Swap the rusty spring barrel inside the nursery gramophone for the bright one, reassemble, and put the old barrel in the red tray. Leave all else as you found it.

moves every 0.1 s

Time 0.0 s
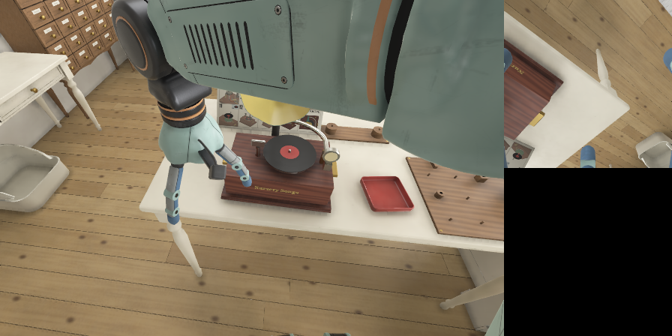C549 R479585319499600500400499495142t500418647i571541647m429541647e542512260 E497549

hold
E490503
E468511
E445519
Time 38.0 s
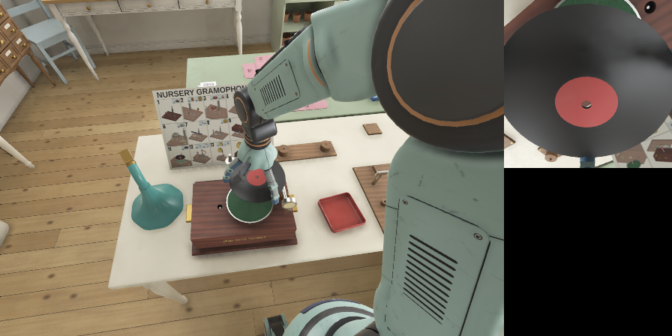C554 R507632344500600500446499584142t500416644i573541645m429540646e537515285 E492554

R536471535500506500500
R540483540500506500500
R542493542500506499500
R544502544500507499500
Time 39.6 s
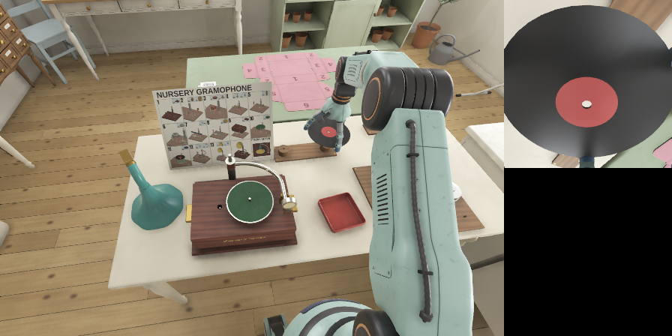C554 R575661411500600499482501598142t500416645i573540645m428540646e564562331 E492554

R519549520501504499500
R511540512501503500500
R504530506501502500500
R500517502
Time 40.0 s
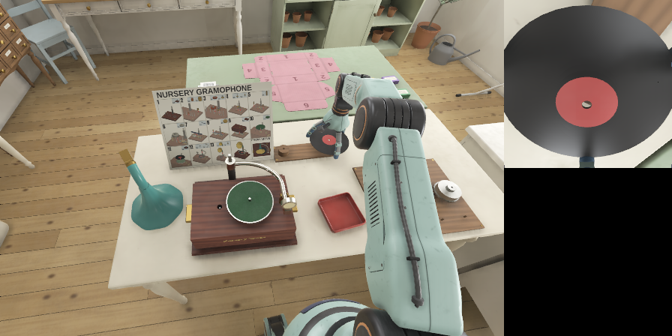C554 R580677416500600499486501599142t500416645i573541645m428540646e567580336 E492554

R499506501
hold
Rt500515505i482489506m518490506
hold
R499502501
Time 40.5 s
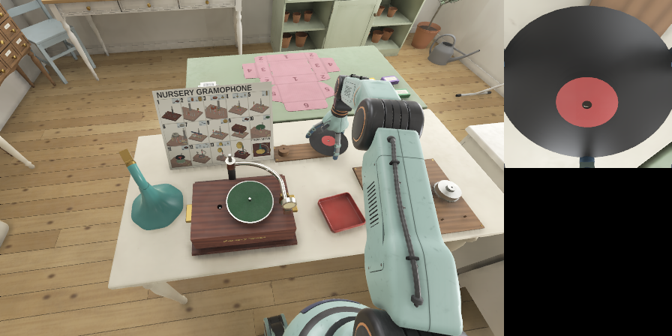C554 R580677416500600500486500599142t500416645i573541645m428540646e567581337 E492554

R499505501
R499506501
R499505501501500500500
R499505501
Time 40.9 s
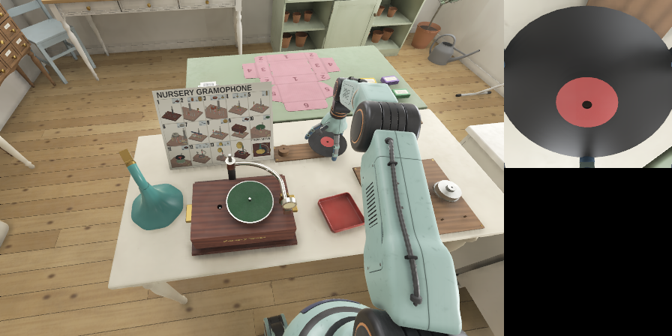C554 R579680416500600501486499599142t500416645i573541645m428540646e567583337 E492554

R499505500
R499506500
R500505500
R500505500
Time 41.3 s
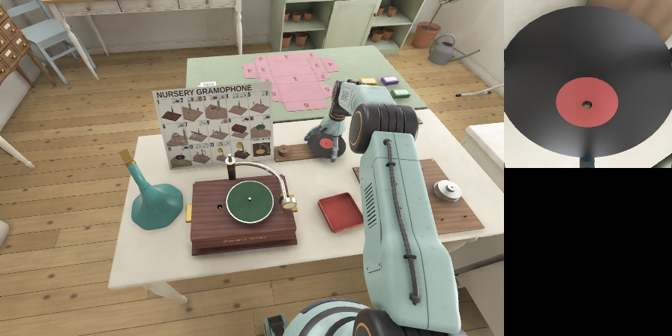C554 R579682416500600501486499599142t500416645i573541645m428540646e567585337 E492554

R500504500
R500505500
R500504500
R500499500
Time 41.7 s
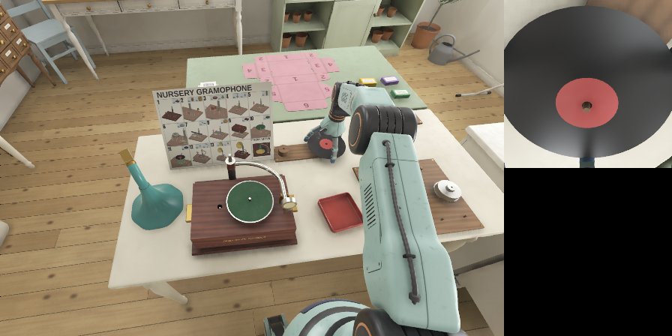C554 R579683417500600501486499599142t500416645i573541645m428540646e567586338 E492554

hold
Ri483489505
hold
hold
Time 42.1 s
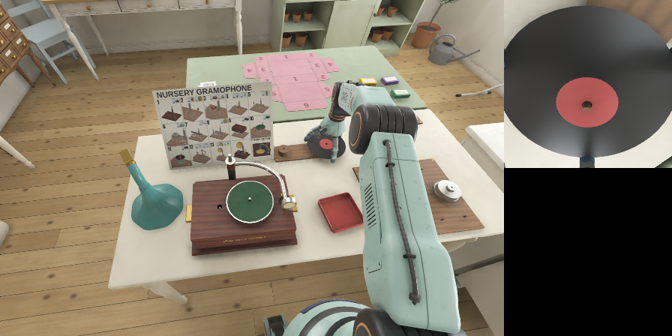C554 R579683416500600501486499599142t500416645i573540645m428540646e567585337 E492554

hold
Rt500511503i488492505m512493504
R500500500500501500500t500503501i497498502m503498502
Rt500499500i501501500m499501500
R500500501500500500500t500497499i502501500m497501499
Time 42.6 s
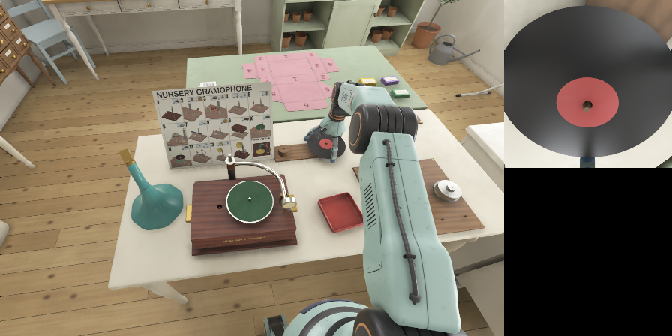C554 R579683417500600501487499599142t500415645i575542644m426542645e567585337 E492554

Rt500495498i504502498m496502498
R500498500t500490493i508506494m491506493
R500487499t500492494i506505495m493505494
R498475498t500496497i503503497m496503496
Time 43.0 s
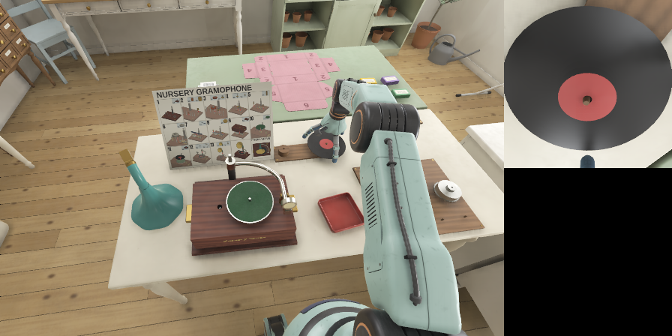C554 R579679416500600501487499599142t500406639i582547640m419546640e567584337 E492554

R489464490500499500500m500501499
R479459480500497500500t500501501i499500500
R471458471499495500500t500501501
R467460466499494500500t500501501
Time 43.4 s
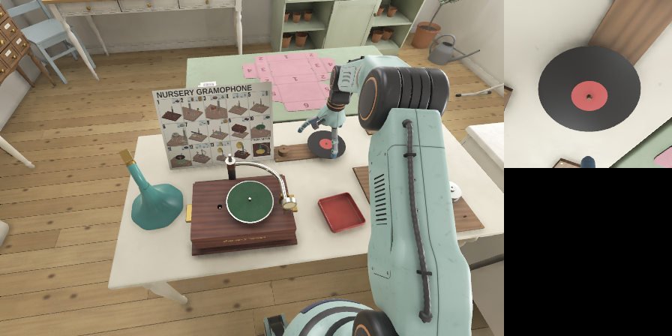C554 R569662407500600501482499598142t500406639i581547640m420547640e562562331 E492554

R465463464499494500500
R463464464499494500500
R463466463499493500500
R462467462499492500500
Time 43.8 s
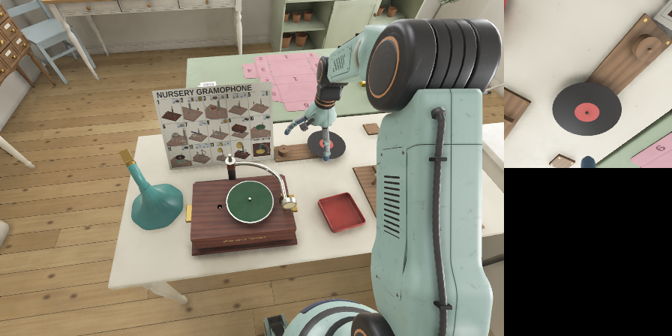C554 R553647391500600501472499596142t500407640i581547640m420547640e554540318 E492554

R461469462499492500500
R461471462499493501500
R460473462498493501500
R459474460498492500500
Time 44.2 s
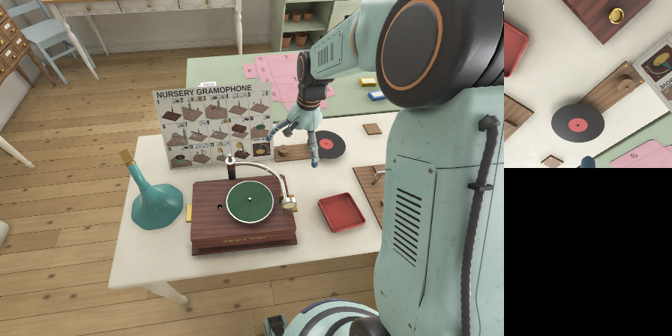C554 R536634374500600501461499592142t500407640i581547640m420547640e547525303 E492554

R459477460499492500500
R459480459499492500500
R457484458499493500500
R456491457499493500500
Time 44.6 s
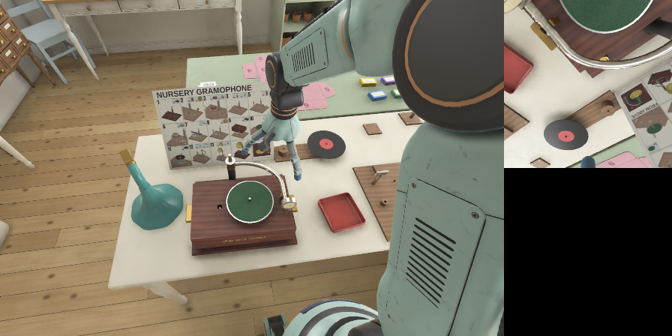C554 R518626356501600501451499587142t500407640i581547640m420547640e542516289 E492554

R456503458499493501500
R458515461499493501500
R467530469499494500500
R478541479499495500500
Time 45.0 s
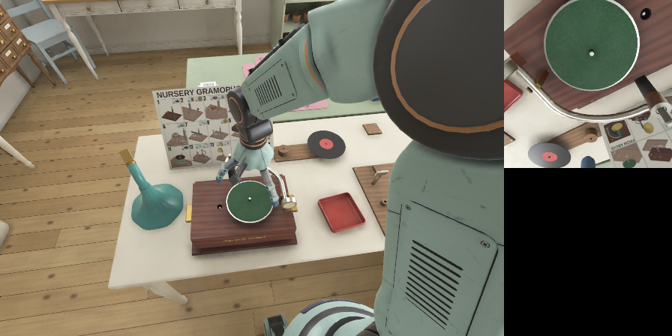C554 R502635340501600501443500582142t500407640i581547640m420547640e537515284 E492554

R489539489499497501500
R496529496500498501500
R499515499500499501500
hold
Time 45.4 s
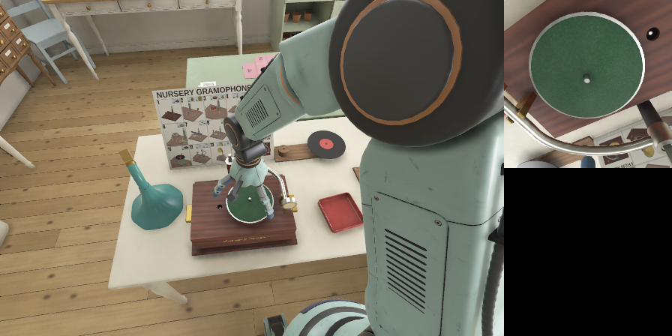C554 R500646338500600500441500581142t500407640i581547640m420547640e532519289 E492554

hold
R500500500
R500503500t500505504i496498503m503498503
R501513500
R501524500t500505503m503498503
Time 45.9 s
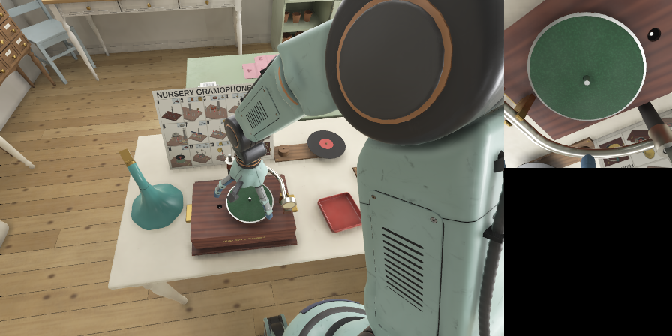C554 R500648338500600500441500581142t500410643i578545641m421546641e531520291 E492554

R500528500t500502500i499499501m502499501
R500525500500499500500t500506502i494496503m507496503
R500516499t500501500i498499501m502499501
Rt500503501i493496503m507496504
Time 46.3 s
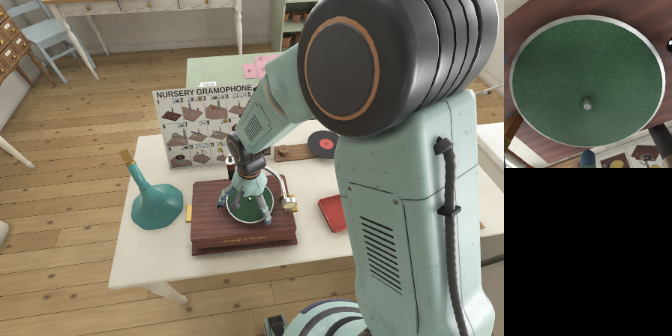C554 R501658338500600500440500580142t500415645i574543644m426543644e528525296 E492554

Rt500509503i487492505m514492506
Rt500498499i503502499m499501499
Ri506503498m494503497
Ri508505497m491505496
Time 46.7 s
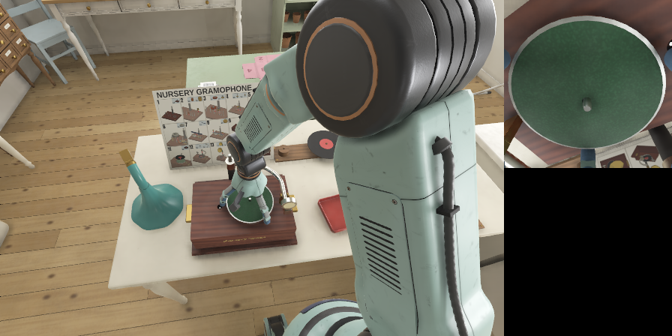C554 R500658338500600500440500580142t500415644i573542645m429541645e528525296 E492554

Ri503502499m496502498
hold
Ri499500500
hold
Rt500509503i492495503m505497503
Rt500513503i489494503m509495503
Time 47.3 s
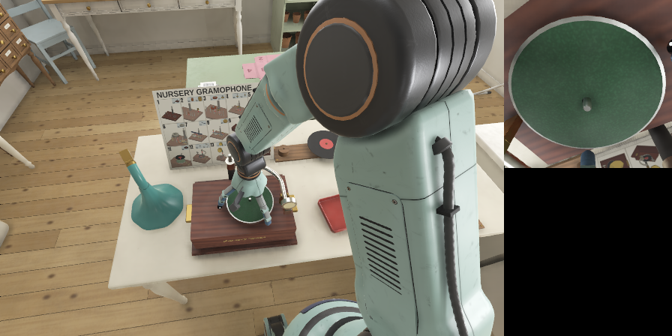C554 R500658338500600500440500580142t500415644i574543644m425543644e528525296 E492554

Ri491495502
Rt500505501i488493501m511494501
Rt500491499i498498501m504498501
Rt500501502i487491504m513493504
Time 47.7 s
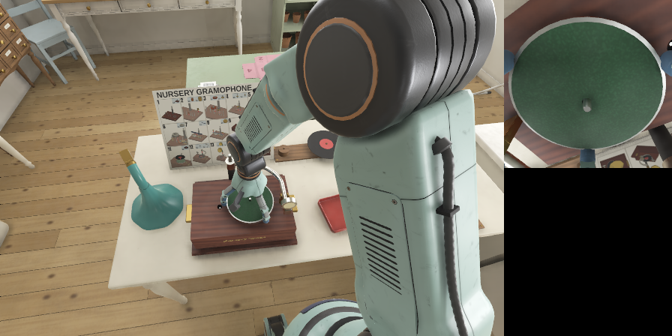C554 R500658338500600500440500580140t500421646i567538646m433538646e528525296 E492554

Rt500513504i474485505m526486505
R501500500t500522505i465481503m534481504
R501498500
R501488500
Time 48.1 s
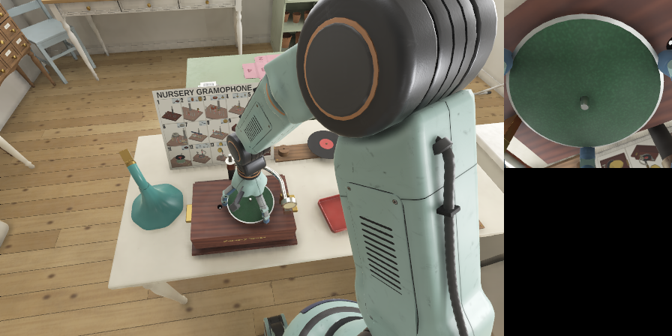C554 R501658338500600500440500580136t500421647i565536647m436536647e528524296 E492554

R500477499
R499469499500501500500
R494465497500504500500
R480465491500511500500
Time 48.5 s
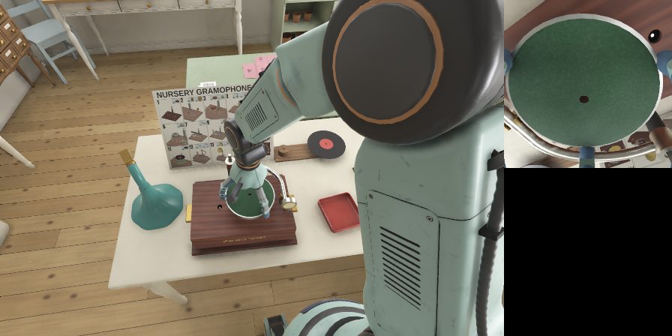C554 R499646337500600500443500582136t500420647i565536647m435536647e531519289 E492554

R464465484500518500500
R454469480500523499500
R448474477500526500500
R446482476500529500500
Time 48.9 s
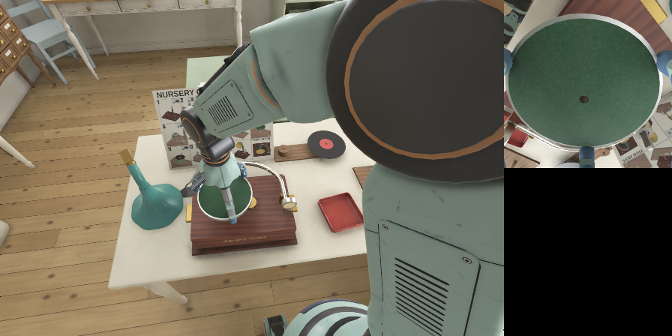C554 R481632329501600501472500596136t500420647i565536647m435536647e528516281 E492554

R444488475500531500500m533484503
R443497475500533501500
R444507475500534501500
R447519476500534501500
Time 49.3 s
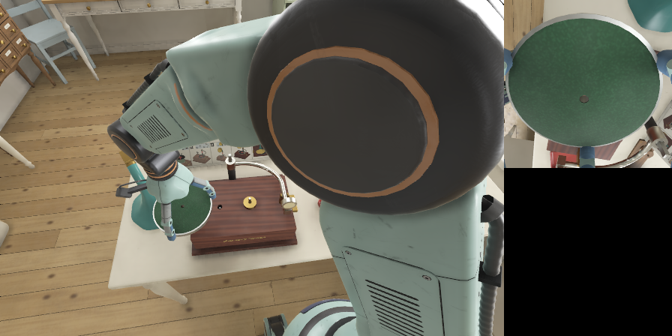C554 R456631318501600500521499598136t500420647i565536647m435536647e517520279 E492554

R452530478500534501500
R459542482500533501500
R466551485500533501500
R476557489500531501500
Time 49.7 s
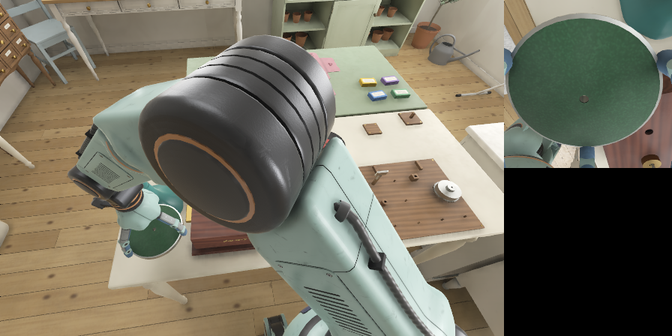C554 R438648309501600500566499575136t500420647i565536647m436536648e500531281 E492554

R483560492500529501500
R490560495501526501500
R494557497501522501500
R498543499500515501500
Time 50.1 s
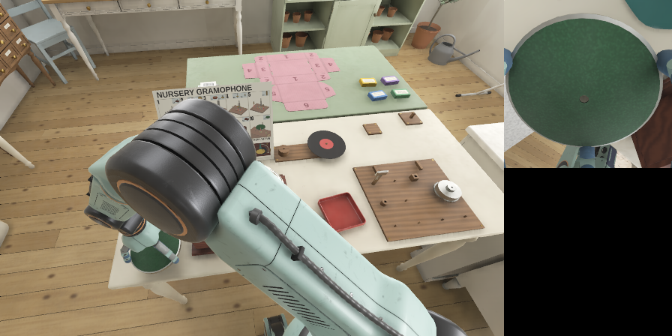C554 R433673307501600500590499544136t500420647i565536647m436536648e487547285 E492554

R500530500500510501500
R501515501
hold
hold
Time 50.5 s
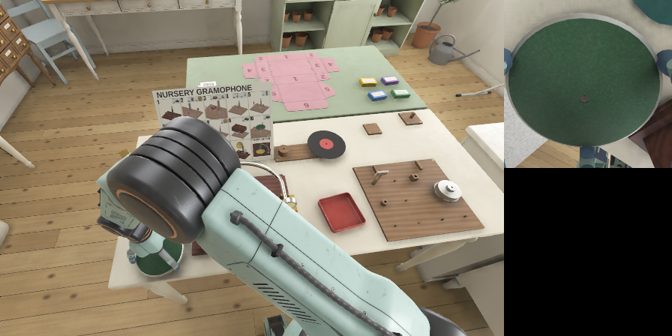C554 R432681307500600500593500536136t500420647i565536647m436536648e484552286 E492554

hold
hold
R500502500
R501504500
R501505500
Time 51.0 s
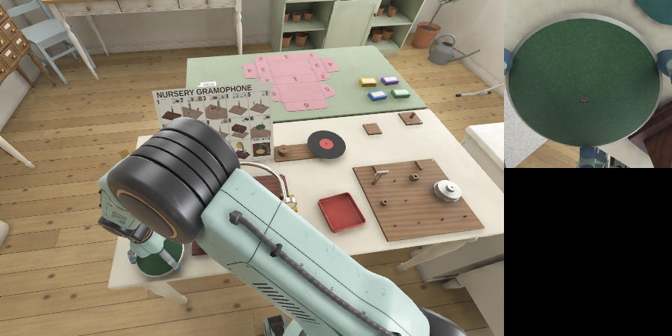C554 R433682307500600500593500536136t500420647i565536647m436536648e484553286 E492554

R501505501
R501505501
R501504500501500501500
R501504500m533485503
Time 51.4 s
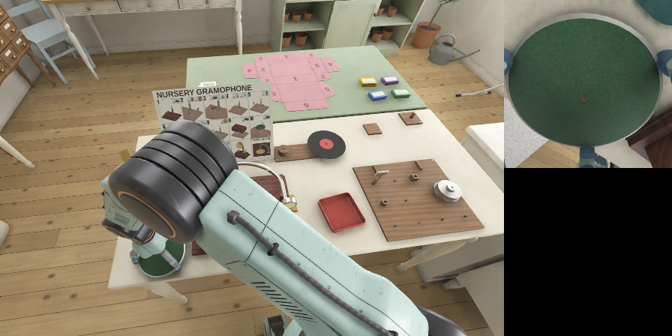C554 R433685307500600501593500536136t500420647i565536647m436536648e483554287 E492554

R501504500
R500505500
R500504500
R500504500
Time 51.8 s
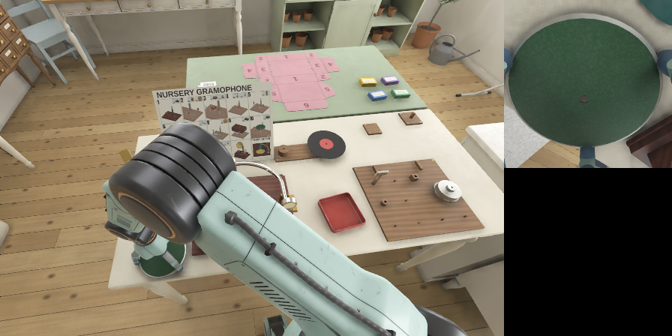C554 R433687307499600501593500536136t500420647i565536647m436536648e482555287 E492554

R500504500
R500503500
R500499500
hold
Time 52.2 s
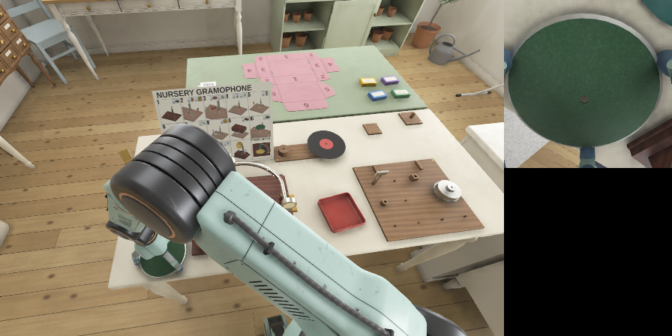C554 R433687307499600500593501536136t500420647i565536647m436536648e482556287 E492554

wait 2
Ri465483503m532485503
hold
Rt500511503i481491503m518492503
R500500500500501500500t500501500i498499500m502499500
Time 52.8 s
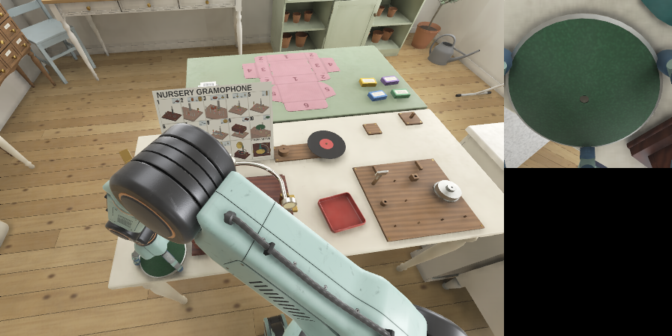C554 R433687307499600501593500536137t500420647i565536647m435537647e482556287 E492554

Rt500498500i502501500m498501500
Rt500496499i503502500m497502500
R500495500t500492497i509505498m492505498
R500487500i508506497m492505497
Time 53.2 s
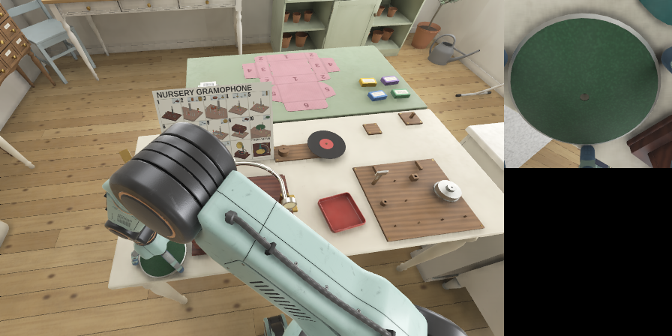C554 R433686307499600501594500535142t500413645i572540646m429540646e483555287 E492554

R500482500t500497498
R500480500t500501500
R501485499
R500492500
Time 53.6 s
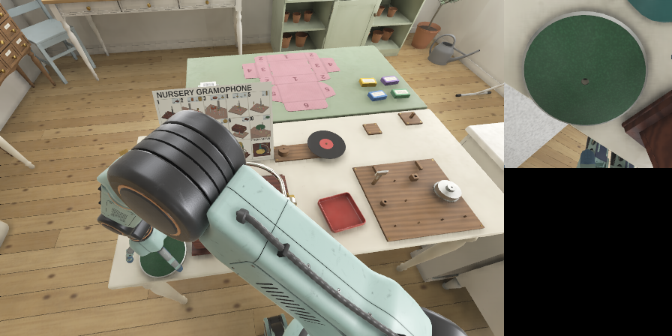C554 R433679307499600501594500535142t500413644i575543644m425543644e485550286 E492554

hold
hold
hold
R501487501500495500500t500513503i490495503m509495503
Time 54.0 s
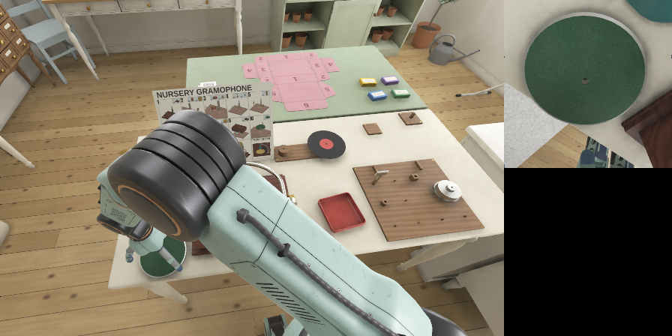C554 R433678307499600501593500536142t500413644i575543644m425543644e485550286 E492554

R503473504500490500500t500515503i489494503m510495503
R509459511500483499500i491495502m508496502
R515452518500477499500t500503500i489493500m511494500
R521451525500472500500t500502500i490494500m510494500
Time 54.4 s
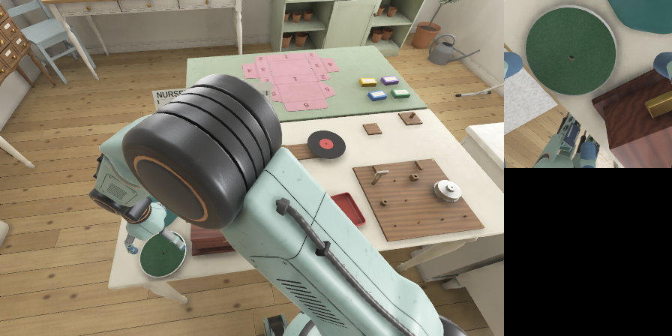C554 R438660313499600501579500561126t500427647i561535647m439535647e493539285 E492554

R526454531500469500500t500506500i490494500m510494500
R530458535499466499500t500508500i489494500m510494500
R532463537499465498500t500508500i489494500m510494500
R533467541500464499500t500507500i490494500m510494500
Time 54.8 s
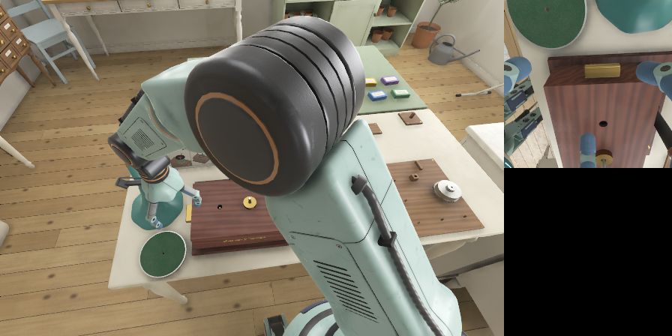C554 R451642329500600500539500592101t500436647i548528647m451528647e507529287 E492554

R535470543500463499500t500508500i489494500m510494500
R537475543500463499500t500508500i490494500m510494500
R538478544500464499500t500509500i490494500m510494500
R538483545500465499500t500509500i490494500m510494500
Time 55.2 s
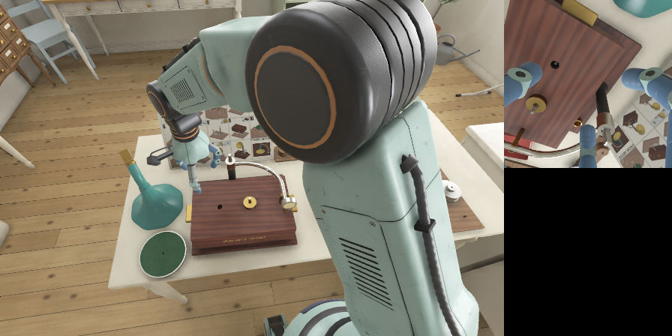C554 R467631348500600500485500599077t500446647i536521647m462521647e518526292 E492554

R538488546500467499500t500509500i496498500m505497500
R537498545500471499500t500511500i496498500m505498500
R534508540500476500500t500512500i497498500m504498500
R523516527500482500500t500508500i499500500m501500500
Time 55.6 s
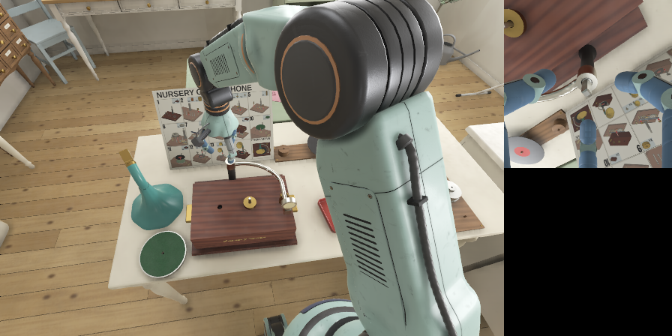C554 R483632366500600499447500585059t500460647i531518647m468518647e524529300 E492554

R512519515501488499500t500505499i491495498m509494498
R504513505t500504500i499499500m501499500
R501505501t500508498i491495497m510494497
R500501500500500500500t500502500i503502501m497502501
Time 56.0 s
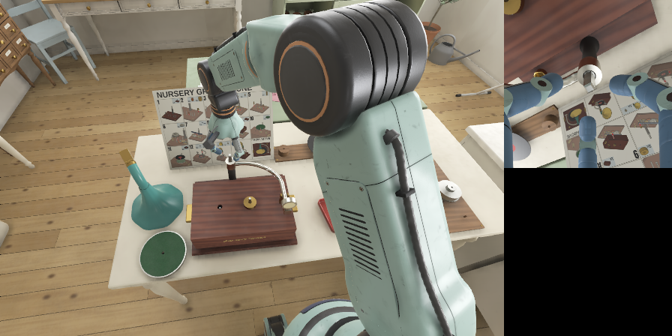C554 R485636369501600500441500581045t500467646i526515645m474514645e524531303 E492554

Ri503502501
Rm495503501
R499501499
R499509499
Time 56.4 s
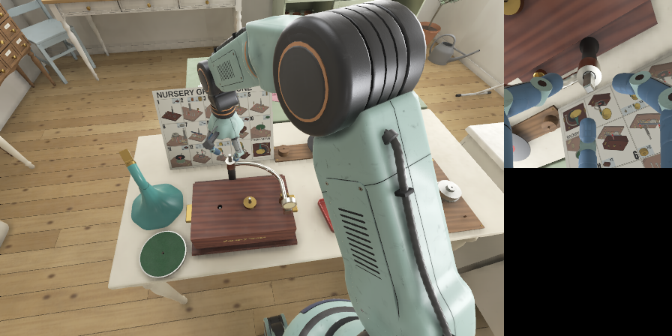C554 R485637368500600500441500581053t500465646i530517647m470517646e524532303 E492554

R500519500
R500527501
R500529501
R500527500
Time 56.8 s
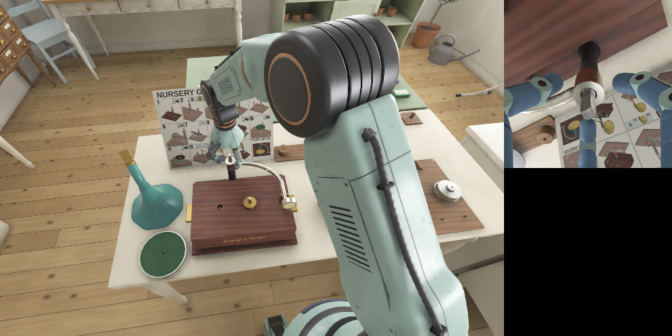C554 R485648369501600500441500581053t500465646i530517647m470517646e522536307 E492554

R500520500
R500510500
R500504499
hold
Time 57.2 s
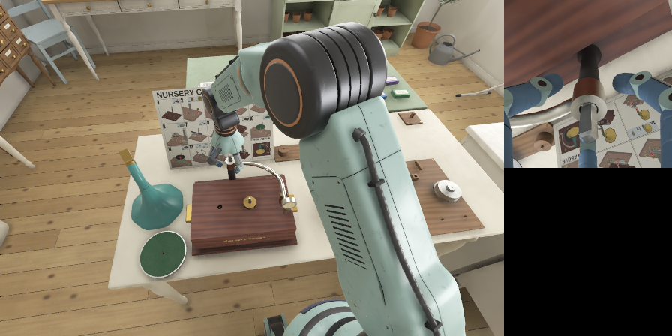C554 R485652369501600500441500581053t500465646i530517647m470517646e521538309 E492554

hold
Rt500504500i496497500m504498500
hold
Rt500504500i496497500m504498500
Rt500504500i495498500m504498500
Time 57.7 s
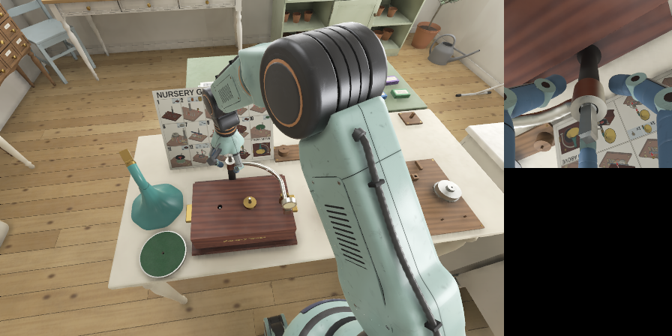C554 R485652369500600500441500581045t500469646i526515647m473515646e521538309 E492554

Rt500504500i495498500m504498500
Rt500504500i495498500m504498500
Rt500504500i496497500m504498500
Rt500504500i496497500m504498500
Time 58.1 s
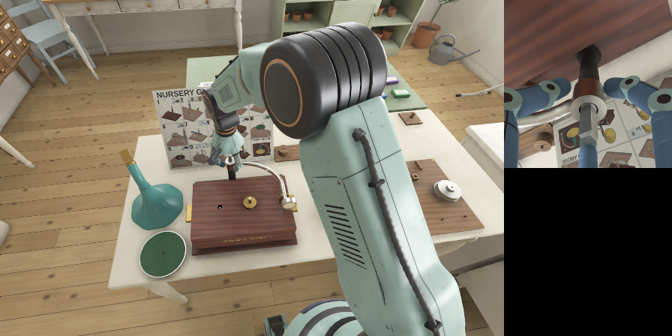C554 R485652369500600500441500581035t500474646i521513647m478513646e521538309 E492554

Rt500504500i496497500m504498500
Rt500504500i498499500m504498500
Rt500504500i500500499m504497500
Rt500504500i500500499m499500500
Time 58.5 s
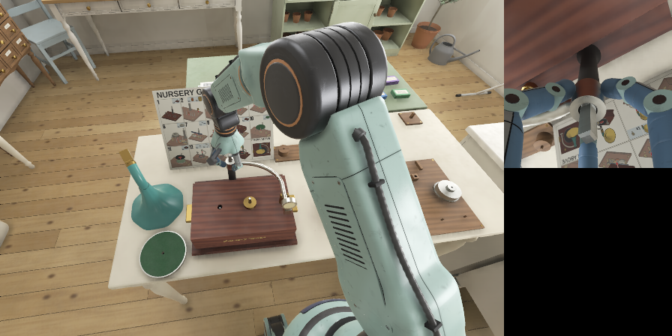C554 R485652369500600500441500581028t500479647i520511647m481511647e521538309 E492554

Rt500501500i497498499m502499499
R500500500t500515493i477487488m521488488
Rt500529482i462478471m537478471
Rm536479471
R500499500i464481472
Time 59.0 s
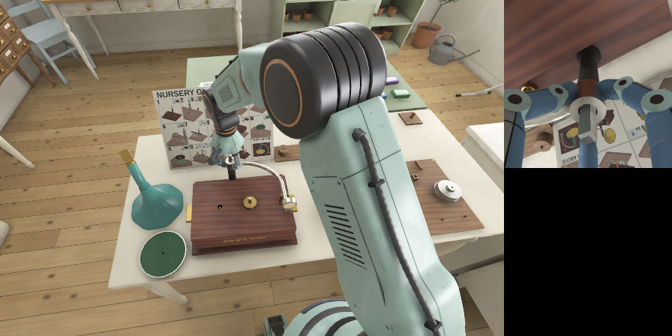C554 R485652369500600500441500581023t500481645i517509646m482511646e521538309 E492554

R500497501497500497500i465482473m535479472
R499495502494500493500
R498493503492500491500t500529482i463481470m537478470
R499491502492500490500i463482472
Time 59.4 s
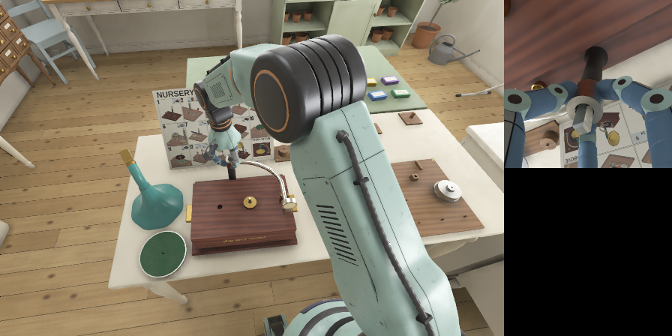C554 R484650369510599491441513580023t500480646i517507645m482510646e518542311 E492554

R499490502492500491500t500532479i461483470m539478467
R499491502493498492500t500535474i458481464m542476461
R499495501496490494500t500538471i456480458m544475455
R499497500499480497500
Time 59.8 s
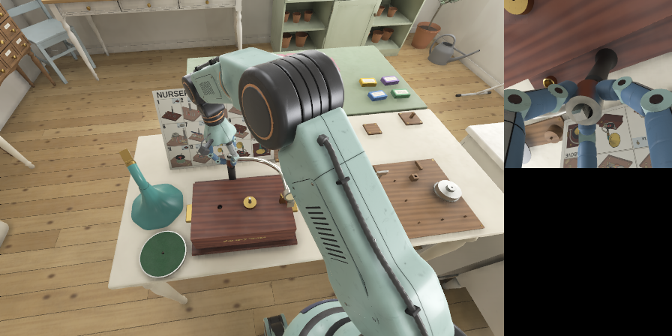C554 R484648369520597486435524572023t500481646i516508645m482509646e514548313 E492554

R500499500500470500500i456480459
R500500500501464502500i457479460
R501500500501462504500
R501501500500461505500
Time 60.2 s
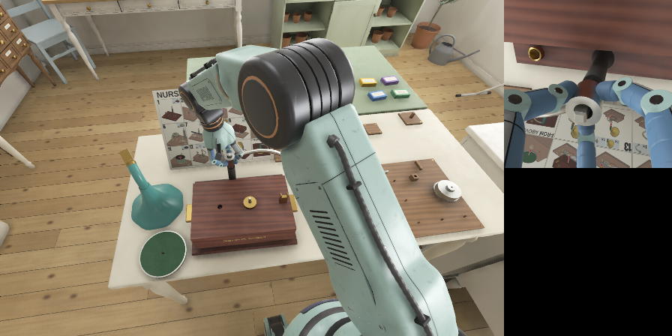C554 R484648369520598497409520537023t500481646i516508644m481509646e515543309 E492554

R501501500500461505500
R501501500499461505500
R501501501498461505500
R501502501498463505500
